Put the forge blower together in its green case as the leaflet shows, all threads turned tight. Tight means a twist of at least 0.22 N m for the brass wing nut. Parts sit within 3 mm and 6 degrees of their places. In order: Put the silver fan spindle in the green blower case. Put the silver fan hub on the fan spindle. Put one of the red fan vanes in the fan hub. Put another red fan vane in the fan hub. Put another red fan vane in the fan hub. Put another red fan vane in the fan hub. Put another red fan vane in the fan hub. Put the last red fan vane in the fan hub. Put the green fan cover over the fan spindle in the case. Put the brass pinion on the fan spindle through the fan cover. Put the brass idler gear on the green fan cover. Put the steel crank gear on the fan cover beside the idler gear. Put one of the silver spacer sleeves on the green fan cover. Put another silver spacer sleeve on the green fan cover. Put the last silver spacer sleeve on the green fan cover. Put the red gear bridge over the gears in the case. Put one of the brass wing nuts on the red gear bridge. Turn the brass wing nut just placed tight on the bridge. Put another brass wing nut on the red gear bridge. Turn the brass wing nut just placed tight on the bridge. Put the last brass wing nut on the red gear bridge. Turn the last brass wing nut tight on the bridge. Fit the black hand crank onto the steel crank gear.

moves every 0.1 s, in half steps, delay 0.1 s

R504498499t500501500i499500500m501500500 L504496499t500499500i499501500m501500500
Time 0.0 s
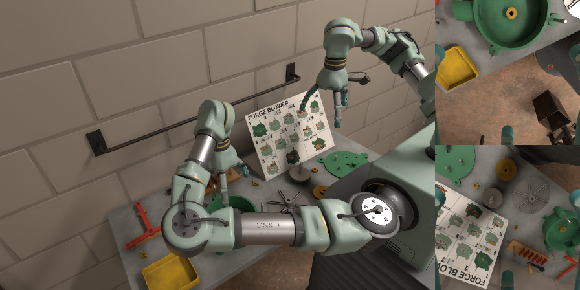C536 R583619457500600500417500444142t500418647i571541647m429541647e641582488 L495644403500600500583500556142t500582647i571459647m429459647e481608338

Rt500509500i492496500m508496500 L504496507t500491500i492505500m508505500
Rt500512500i490494500m510494500 L503494518t500488500i490506500m510506500
Rt500511500i491494500m509494500 L504500541501500502500t500489500i490505500m510506500
Rt500507499i491495499m509495499 L504510566503500501500t500492500i491505500m509505500
Rt500506500i491495500m509495500 L504522593503502503500t500494500i490505500m510506500
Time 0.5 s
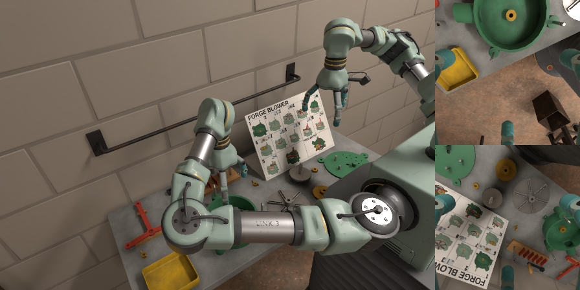C536 R583619457500600500417500444124t500430647i561535647m439535647e641582488 L495644405500600500583500556124t500570647i561465647m439465647e481608341

Rt500505500i491495500m509495500 L504532614505502503500t500495500i490506500m510505500
Rt500506500i490494500m510494500 L506540626505502503500t500495500i491506500m510505500
Rt500507500i490494500m510494500 L505544630506502505500t500493500i490506500m510506500
Rt500508500i490494500m510494500 L506546632506502505500t500492500i490506500m510506500
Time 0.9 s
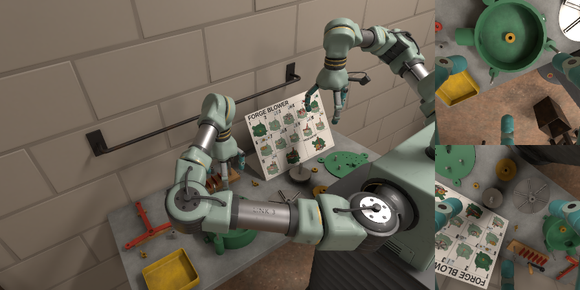C536 R583619457500600500417500444102t500437647i550529647m450529647e641582488 L496648421499600502583500555102t500563647i549472647m451471647e481609355

Rt500508500i490494500m510494500 L506546632506502505500t500492500i490506500m510506500
Rt500508500i490494500m510494500 L506548632508502504500t500492500i490506500m510506500
Rt500508500i490494500m510494500 L506548632508502504500t500491500i489506500m510506500
Rt500509500i489494500m511494500 L506548632508502506500t500492500i489506500m511506500e539536618
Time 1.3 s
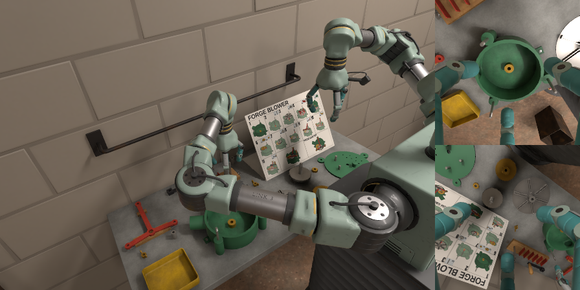C536 R583619457500600500417500444077t500447647i537522647m463522647e641582488 L496656442498600504584500554077t500553647i537479647m463478647e483612373

Rt500512500i489494500m511494500 L506546632508502506500t500489500i489506500m511506500
Rt500512500i489494500m511494500 L506548632t500488500i489506500m511507500
Rt500512500i495497500m505497500 L505554630508502504500t500487500i495503500m505503500
Rt500512500i496497500m504497500 L505562624506502505500t500487499i495503499m504503499
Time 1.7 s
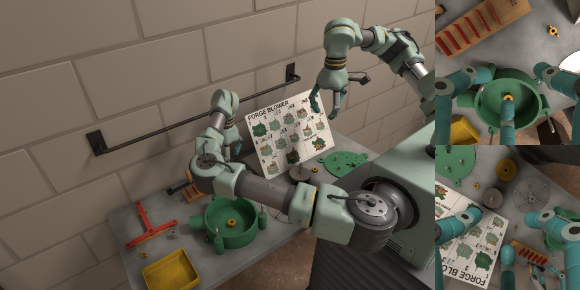C536 R583619457500600500417500444048t500461647i525515647m475515647e641582488 L497664463495600507585500553048t500540647i525486647m476486647e490617390

Rt500507500i498499499m502499499 L505570616506502506500t500490499i498501499m502501499
Rt500506498i490494496m510494496 L503578597506502505500t500495498i490506496m510506496
Rt500504500i499500500m501500500 L502582573506500505500t500497500i499500500m501501500
Rt500506498i495497498m505497498 L502578546505500503500t500496500i496502499m504502499
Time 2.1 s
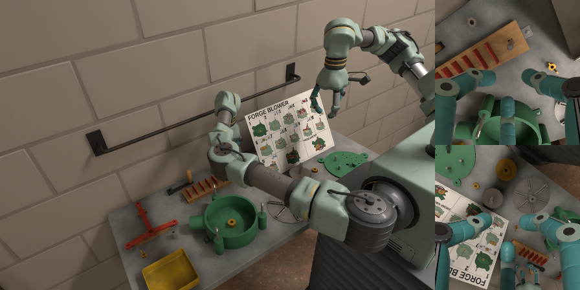C536 R583619457500600500417500444032t500472646i519511646m481511646e641582488 L497675483494599509585500553031t500526646i519489646m481489646e501622406

Rt500511497i489494495m511494495 L501566523t500489497i490506495m510506495
Rt500501500i501500500m499500500 L502546508t500499500i500500501m500500501
Rt500497502i507504503m493504503 L500526500t500502501i506497502m494497502
Ri509505504m491505504 Lt500504502
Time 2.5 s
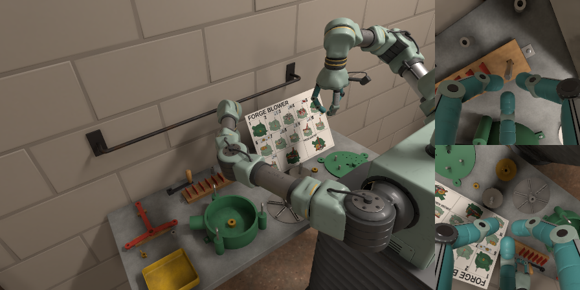C536 R583619457500600500417500444015t500481644i512507643m488507643e641582488 L497686489493599511585500553015t500519644i512493643m488493643e505629411

hold
Li502499501
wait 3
L503496497
R503496497 L505494494
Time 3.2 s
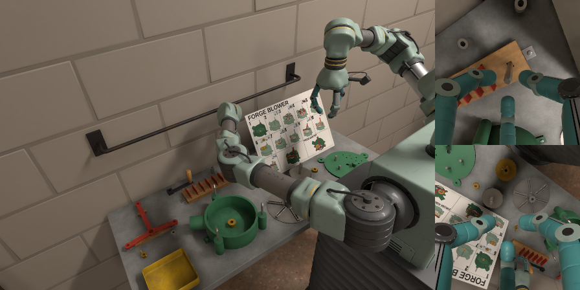C536 R583619457500600500417500444031t500476647i520512647m480512647e641582488 L497688489493599512585500553030t500523646i520488647m480489646e505630411

hold
hold
hold
L501496497
R501498497
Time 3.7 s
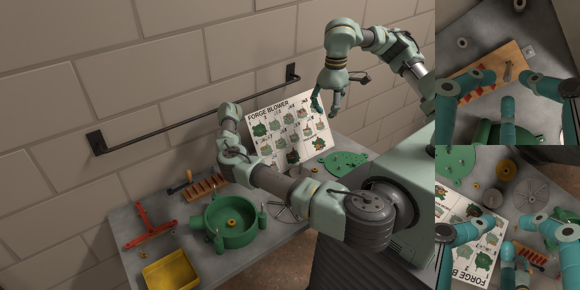C536 R583619457500600500417500444031t500476647i520512647m480512647e641582488 L498687488493599512585500553030t500523646i520488647m480489646e505630411

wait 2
L499502498
L497508497501502502500
L497520497
L497528497
L499534498
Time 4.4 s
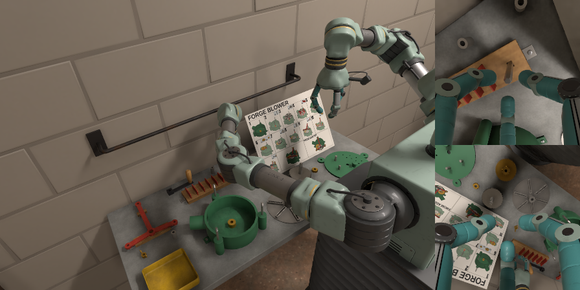C536 R583619457500600500417500444031t500476647i520512647m480512647e641582488 L497689488492599512585500552030t500523646i520488647m480489646e505631411

L501532497
L501524497
hold
hold
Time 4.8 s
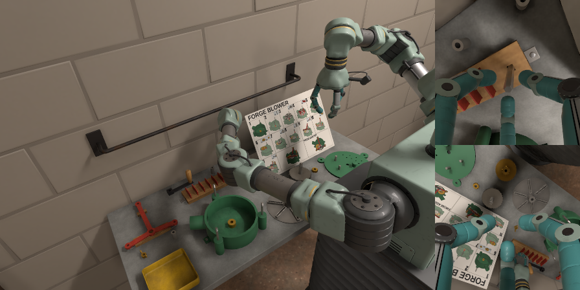C536 R583619457500600500417500444031t500476647i520512647m480512647e641582488 L497694488492599512585501552030t500523646i520488647m480489646e506634411

hold
hold
Lt500496500i496502500m503501500
Li495503500m504502500
Lt500495500
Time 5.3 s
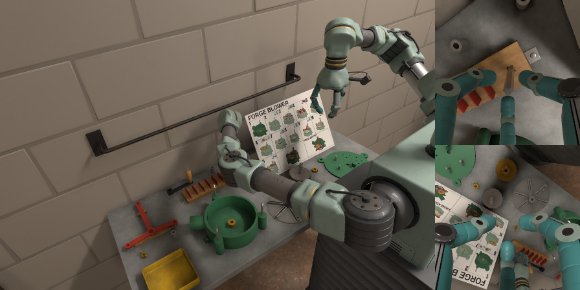C536 R583619457500600500417500444031t500476647i520512647m480512647e641582488 L497695488492599512585501552029t500522646i520489647m480489646e506634411

Lt500496500i495503499m504502500
Lt500496500i495503499m504502500
Lt500496500i496502500
Lt500496500i496502500m504502500
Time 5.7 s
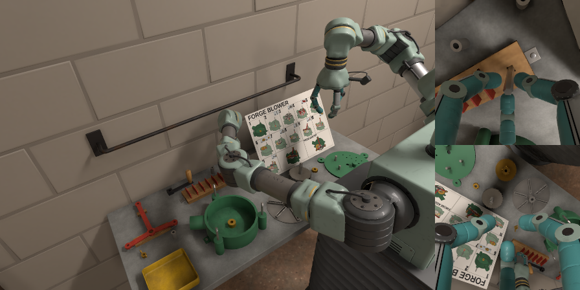C536 R583619457500600500417500444031t500476647i520512647m480512647e641582488 L497695488492599512586501552017t500517646i513492646m485491646e506634411

Lt500496500i496502500m504502500
Lt500496500i496502500m504502500
Lt500495500i496502500m504502500
Lt500498499i497502499m502502499
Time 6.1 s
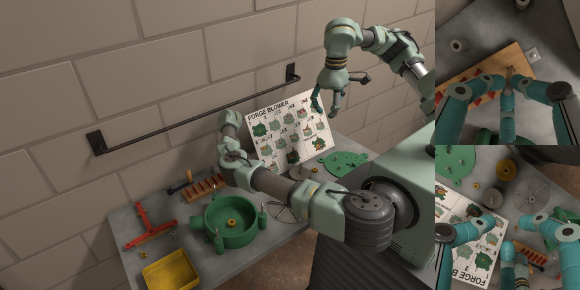C536 R583619457500600500417500444031t500476647i520512647m480512647e641582488 L497695488492599512586501552008t500512647i510494647m489493647e506634411

Lt500494496i491506494m509506494
Lt500489493i484509489m515509490
Lt500487492i483510488m517509489
Lt500487493i484509489
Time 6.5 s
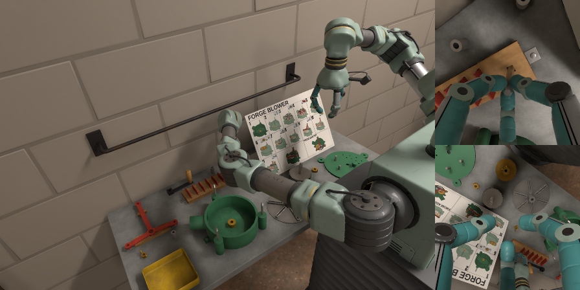C536 R583619457500600500417500444031t500476647i520512647m480512647e641582488 L497695488492599512585501552005t500511646i508495646m490495646e506634411

L503490497
L501482497
L501474497
L501470497
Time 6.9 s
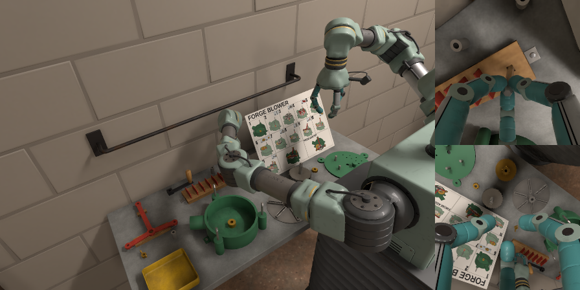C536 R583619457500600500417500444031t500476647i520512647m480512647e641582488 L497694488492599512586501552004t500510646i508495646m490494646e506634411

L501468497
L501470497
L501476497
hold
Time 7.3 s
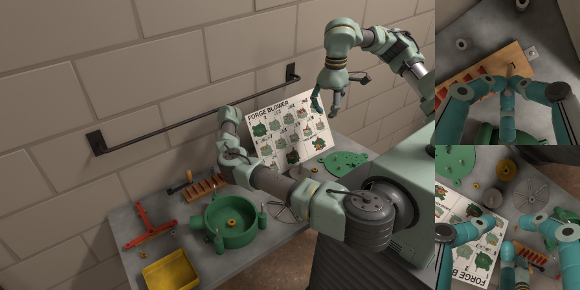C536 R583619457500600500417500444031t500476647i520512647m480512647e641582488 L497690488492599512586501552004t500510646i508495646m490494646e505631411

hold
hold
hold
L502484487
L502472474
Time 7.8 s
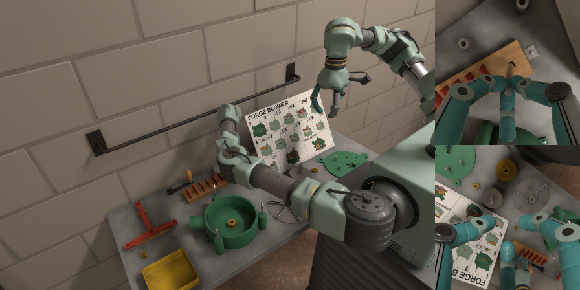C536 R583619457500600500417500444031t500476647i520512647m480512647e641582488 L497689488492599512586501552004t500510646i508495646m490494646e505630411

L502458447
L503452422
L503448394499500498500
L503448377497500499500e433482401
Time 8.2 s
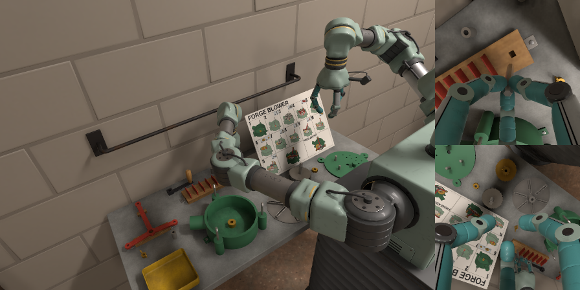C536 R583619457500600500417500444031t500476647i520512647m480512647e641582488 L497684482492599512585501552004t500510646i508495646m490494646e499628404

L504452367e437484392
L504456360496500499500e444490390
L504466358e450488388
L503476356495500497500e457496382
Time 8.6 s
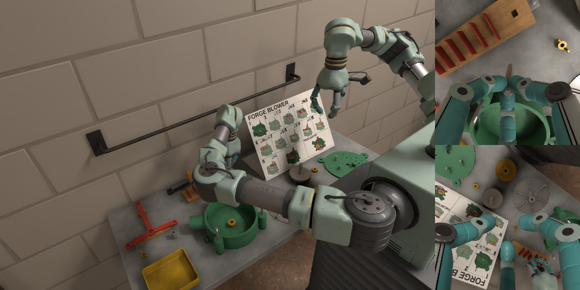C536 R583618457500600500417500444031t500476647i520512647m480512647e641582488 L497677463492599511585501552004t500510646i508495646m490494646e488625387

L504488354e463496382
L505498356e472504379
L506514364496500499500
L503530377
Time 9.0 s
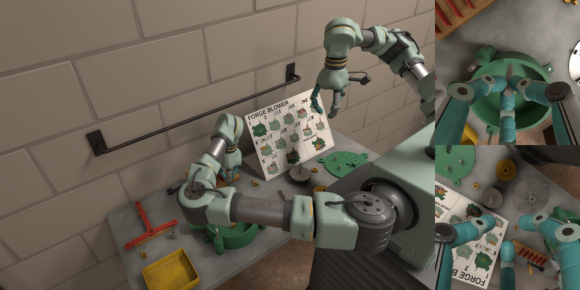C536 R583619457500600500417500444031t500476647i520512647m480512647e641582488 L497674440492599510586501552004t500510646i508495646m490494646e482625368

L504552405
L503566430
L504564459497500499500
L504554478
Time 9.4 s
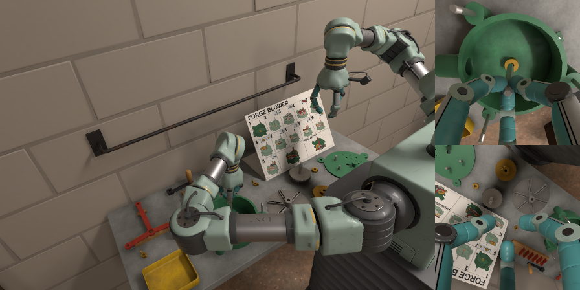C536 R583619457500600500417500444031t500476647i520512647m480512647e641582489 L497681424493599509586502552004t500510646i508495646m490494646e480628352

L503534491
hold
hold
hold
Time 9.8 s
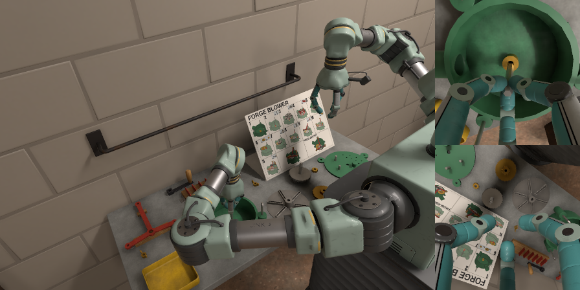C536 R583619457500600500417500444031t500476647i520512647m480512647e641582489 L497688421493599508586502552004t500510646i508495646m490494646e480632349

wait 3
L503496501
hold
hold
L503498503500502500500
L503502503
L503504503498502501500
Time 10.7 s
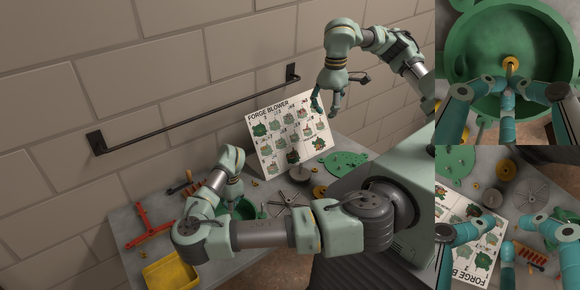C536 R583619457500600500417500444031t500476647i520512647m480512647e641582489 L497689421493599508586502551004t500510646i508495646m490494646e480632349

L503508501
L502508499
L502510499
L502508499
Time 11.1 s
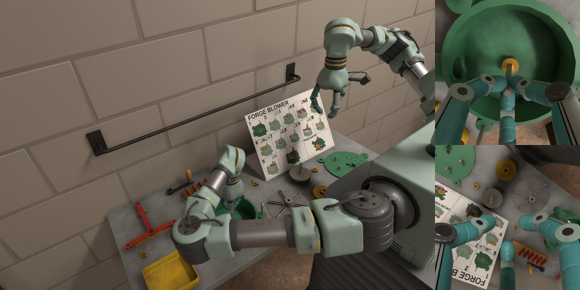C536 R583619457500600500417500444031t500476647i520512647m480512647e641582489 L497690422493600507586502551004t500510646i508495646m490494646e480632350

L502508499
hold
hold
hold
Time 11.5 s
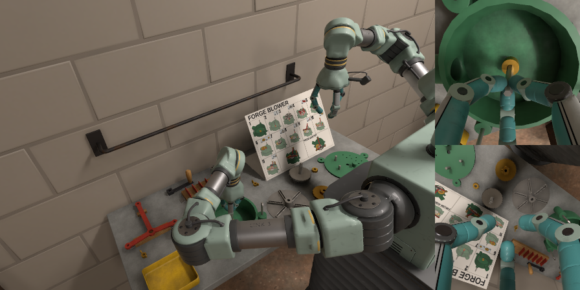C536 R583619457500600500417500444031t500476647i520512647m480512647e641582489 L497692422493600507586502551004t500510646i508495646m490494646e480633350

hold
L503508497502500499500
L503516495504500501500
L503516495
L503510497
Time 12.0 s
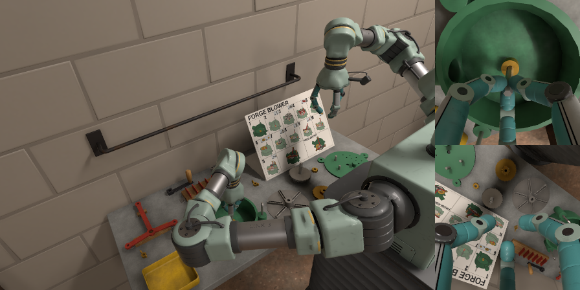C536 R583619457500600500417500444031t500476647i520512647m480512647e641582489 L497694421493599508586502551004t500510646i508495646m490494646e480634350

hold
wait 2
Lt500494497i492505495m508505495
Lt500501500i499500500m501500500
Lt500502500i501499500m499499500
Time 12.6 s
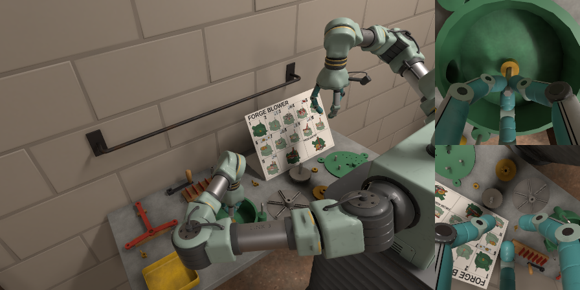C536 R583619457500600500417500444031t500476647i520512647m480512647e641582489 L497695421493599509586501551005t500511646i508495646m490494646e480635349

L502498499t500502500i502499500m498499500
Lt500503500i503498500m497498500
Lt500508500i508495500m493496500
Lt500516500i515491500m486492500
Lt500515500i514492500
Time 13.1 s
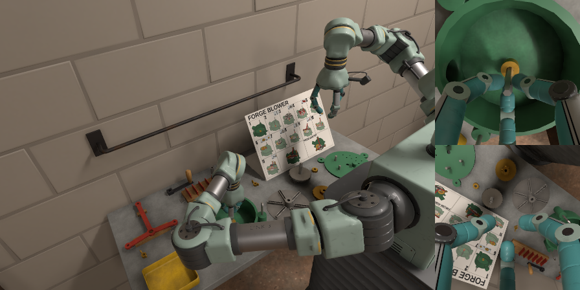C536 R583619457500600500417500444031t500476647i520512647m480512647e641582489 L497695421493599509586501551015t500516646i512493646m486492646e481635349

hold
hold
Lm498499500
hold
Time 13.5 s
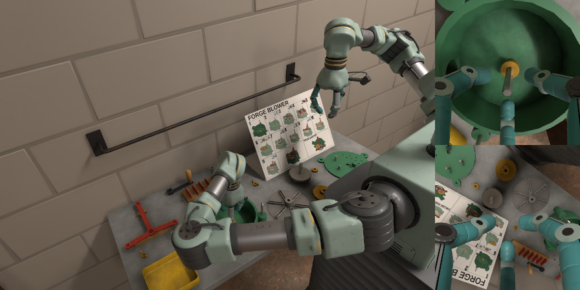C536 R583619457500600500417500444031t500476647i520512647m480512647e641582489 L497695421493599509586501551044t500531646i526485646m474485646e481635349

Li501500500
L502496499
L502486499
L502468499
L509452501
L518444505498504501500
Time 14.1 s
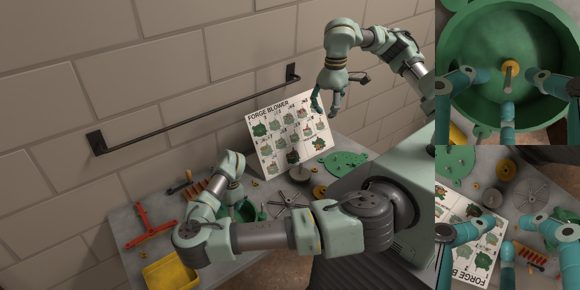C536 R583619457500600500417500444031t500476647i520512647m480512647e641582489 L497693421493599509586501551045t500531646i527485646m474485646e480634349

L540442513497510499500
L566440523496516499500
L593438536496524499500
L616440543493530498500
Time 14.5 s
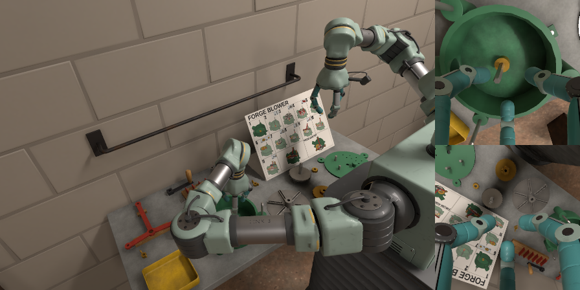C536 R583619457500600500417500444031t500476647i520512647m480512647e641582489 L503684423494599508589502546046t500531646i527485646m474485646e480630353

L628454548493536498500
L638476551491538499500
L638504551491540499500e538512635
L635532550492540496500
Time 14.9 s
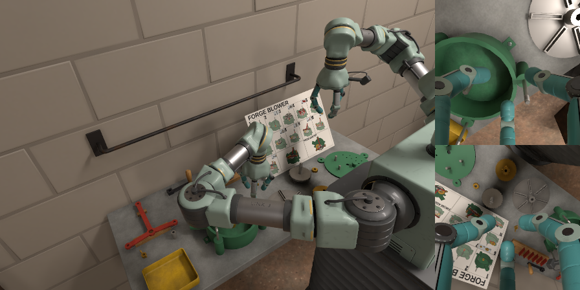C536 R583619457500600500417500444031t500476647i520512647m480512647e641582489 L523678431496600505596503529046t500531646i527485646m474485646e482626370

L628556548492540496500
L621574544494538495500
L607584540494536495500
L589586531497530497500
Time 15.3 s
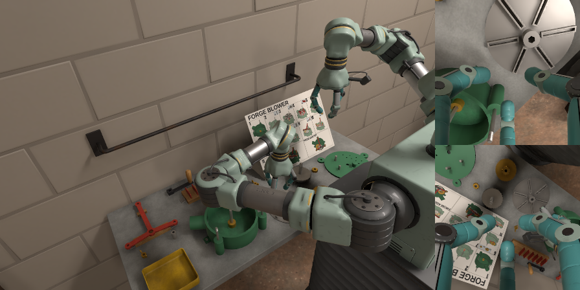C536 R583619457500600500417500444031t500476647i520512647m480512647e641582488 L543686439498600501600502507046t500531646i527485646m474485646e490631390

L565580521497522497500
L540568513499514498500
L520550504
hold
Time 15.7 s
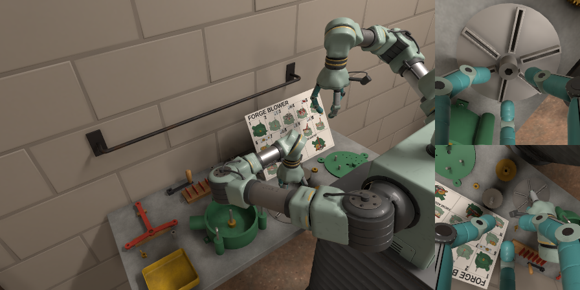C536 R583619457500600500417500444031t500476647i520512647m480512647e641582488 L553699442500600499600500495046t500531646i527485646m474485646e498640399

L504512499
hold
hold
hold
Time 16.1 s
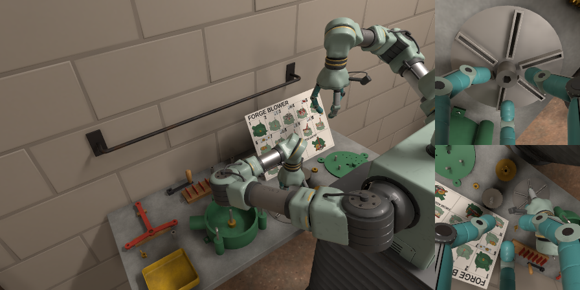C536 R583619457500600500417500444031t500476647i520512647m480512647e641582488 L553702442500600500600500495046t500531646i527485646m474485646e498642399

hold
L499498498
hold
L497498497
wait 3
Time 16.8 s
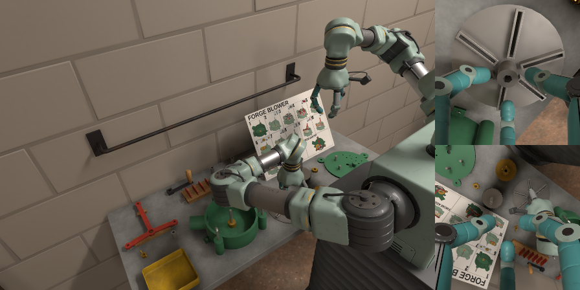C536 R583619457500600500417500444031t500476647i520512647m480512647e641582488 L553702442500600500600500495046t500531646i527485646m474485646e498642399

hold
L502512499500502500500
L502526499
L502538499e507532496
L502538499e507532496
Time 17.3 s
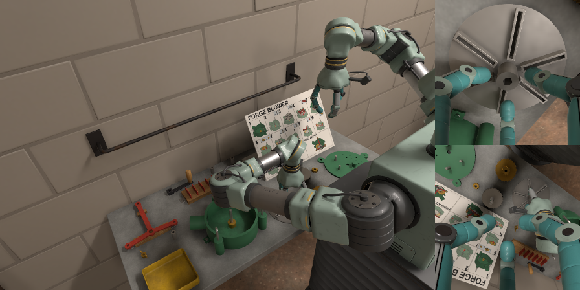C536 R583619457500600500417500444031t500476647i520512647m480512647e641582488 L553704442500600500600500494046t500531646i527485646m474485646e498643399

L502526499e505526496
hold
hold
L501500497
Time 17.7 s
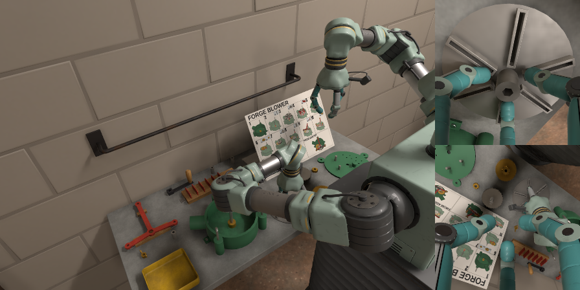C536 R583619457500600500417500444031t500476647i520512647m480512647e641582488 L553709442500600500600500494045t500531646i527485646m474485646e499647398

Lt500500501
hold
Lt500497500i497501500m503502500
Lt500495500i496502500
Lt500495500m503502501
Lt500495500i497502500m503502500
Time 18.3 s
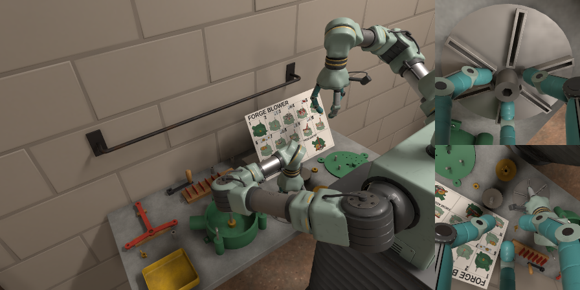C536 R583619457500600500417500444031t500476647i520512647m480512647e641582488 L553709442500600500600500494040t500528647i524486646m476486646e499647398

Lt500495500i497502500m504502500
Lt500495500i497502500m504502500
Lt500495500i497502500m504502500
Lt500495500i497502500m504502500
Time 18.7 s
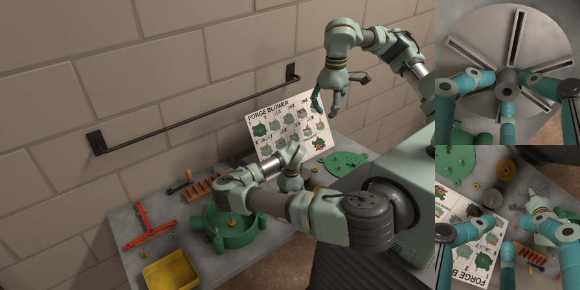C536 R583619457500600500417500444031t500476647i520512647m480512647e641582488 L553709442500600500600500494030t500522647i521488646m480488646e499647398

Lt500501500i496502500m504502500
Lm504502500
Li496502500m501501500
Lt500498500i498501499m502502499
Lt500492498i492504496m508505496
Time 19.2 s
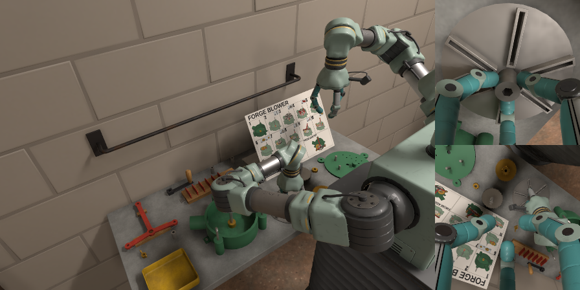C536 R583619457500600500417500444031t500476647i520512647m480512647e641582488 L553709442500600500600500494023t500519646i517490646m483491646e499647398

Lt500488495i487508492m514508492
Lt500487494i485509492m516509491
L500494500
L500486500t500489495
L500478500
L502472499
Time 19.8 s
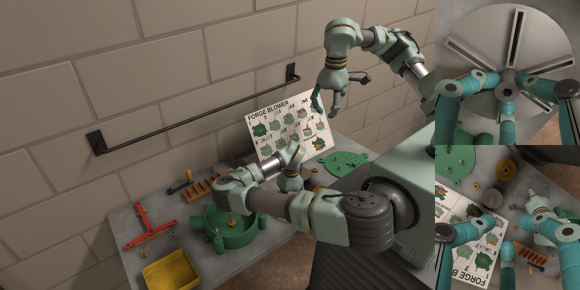C536 R583619457500600500417500444031t500476647i520512647m480512647e641582488 L553709442500600500600500494021t500518646i516491646m484491646e499647398

L502470499
L501468497
hold
L501484497
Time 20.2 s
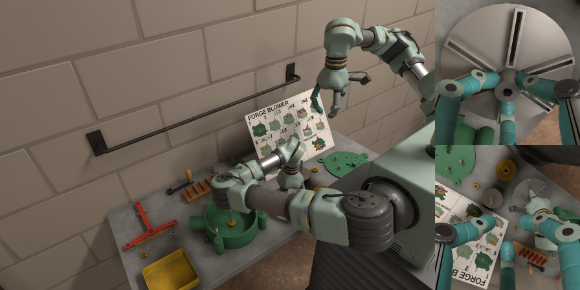C536 R583619457500600500417500444031t500476647i520512647m480512647e641582488 L553705442500600500600500494021t500518646i516491646m484491646e498645399

hold
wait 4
L502494499
hold
hold
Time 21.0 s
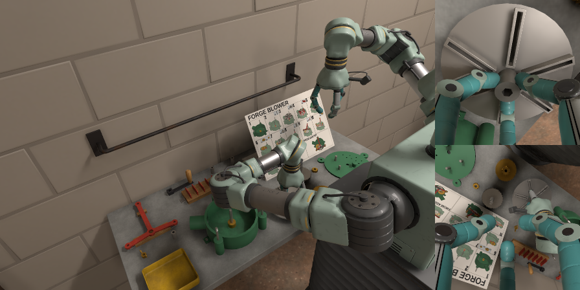C536 R583619457500600500417500444031t500476647i520512647m480512647e641582488 L553703442500600500600500494021t500518646i516491646m484491646e498644399

L501466497500492500500
L497436497500484500500
L487402493500470500500
L477384488500460500500
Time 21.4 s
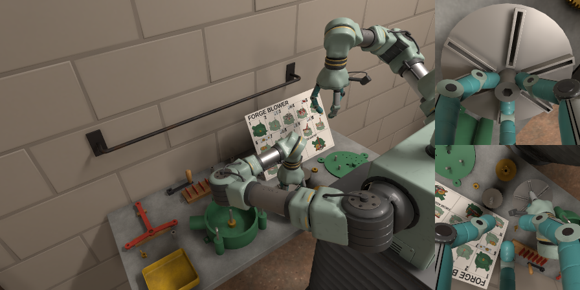C536 R583619457500600500417500444031t500476647i520512647m480512647e641582488 L553698442500600500600500498021t500518646i516491646m484491646e498642399

L464380484501454502500e474442479
L454384479500450500500e471444467
L442396474500448500500
L432406471500448500500
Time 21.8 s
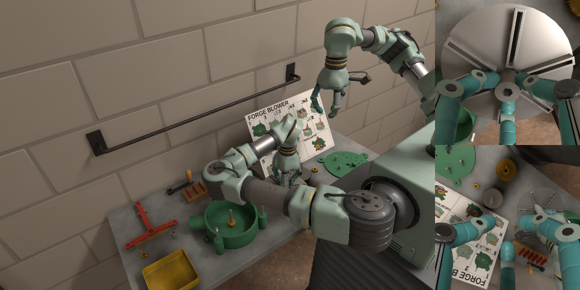C536 R583618457500600500417500444031t500476647i520512647m480512647e641582488 L547680440500600500597500523021t500518646i516491646m484491646e494632397

R501498497 L420414466500448500500
L408422462500448500500
L394434456500450500500
L380450452500454500500
